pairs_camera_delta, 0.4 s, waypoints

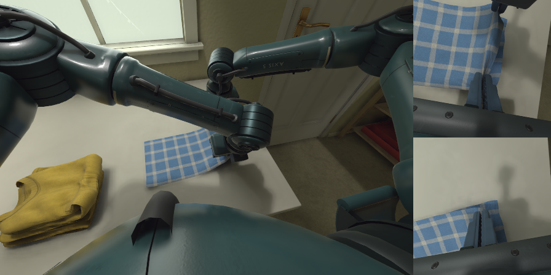R 32 -63 549, -1 49 87, 97 -20 13, 2. L 59 35 461, -7 25 97, 98 -19 12, 4. Base. Head -14 49. Camera 1228, 0 -66 -75

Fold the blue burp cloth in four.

R: position x=+2 y=+5 z=+7 rotation rx=+0.0 ry=-0.4 rz=+0.4 grip=-2 | L: position x=+2 y=+5 z=+6 grip=-1 | base forward=+0 left=+0 turn_left=+0.0 | head pan=-0.1 tilt=+0.0
